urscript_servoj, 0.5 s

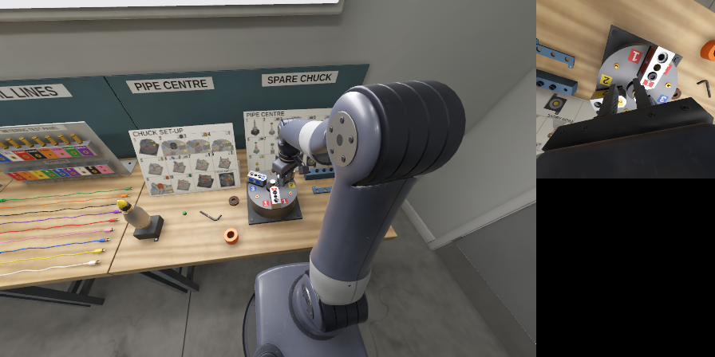R joints -6 21 98 0 62 146, 440 42 172, -1 0 -100, -64 77 1, 28. Torso joints 538. Base. Head -5 50. Camera 17 147 699, 64 -6 -77, -9 -100 0
servoj([-0.1051, 0.3719, 1.7023, 0.0060, 1.0754, 2.5534])
rq_move(189)
set_torso([0.538])
set_base([0.000, 0.000, 0.0000])
set_head([-0.0885, 0.8743])

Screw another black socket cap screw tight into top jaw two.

servoj([0.1547, 0.6192, 1.4415, 0.0030, 1.0861, 1.5172])
set_base([0.000, 0.000, -0.0003])
